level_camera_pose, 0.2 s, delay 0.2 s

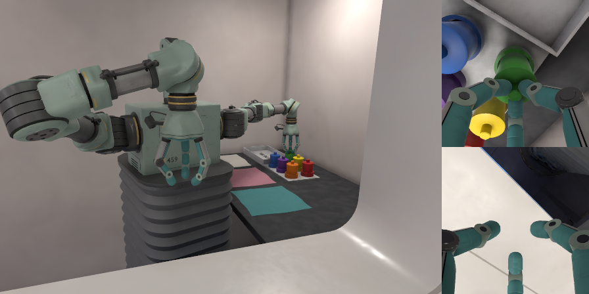R -80 227 639, 0 100 0, 85 0 53, 40, tips 0 -28 146, 24 14 146, -24 14 146. L 384 421 1629, 3 100 0, 21 0 98, 10, tips 0 13 146, 11 -7 146, -12 -7 146. Base. Camera 1396, 0 24 97, 100 -1 0
R480557410500600500585500553040t500500500i500500500m500500500 L596605657503600500521500598010t500500500i500500500m500500500 B500500500

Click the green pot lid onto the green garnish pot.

L596606657503600500521500598014t500502500i502499500m498499500
